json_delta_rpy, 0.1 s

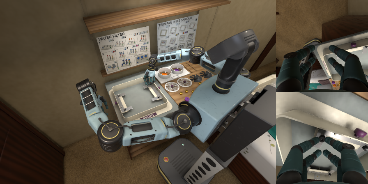R 576 -9 66, -3 24 -97, -99 -13 0, 11, tips 19 -13 131, 19 14 131, -19 10 129, -19 -9 130. L 453 445 177, -9 -15 -98, 86 -50 0, 33, tips 18 25 131, 19 -25 131, -19 -25 131, -19 25 131. Base. Camera -82 516 828, 59 -37 -72, -58 -81 -6

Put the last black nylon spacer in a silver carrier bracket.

{"right": {"position": {"x": 0.2, "y": -0.5, "z": -2.5}, "grip": 0.00}, "left": {"grip": 0.29}}
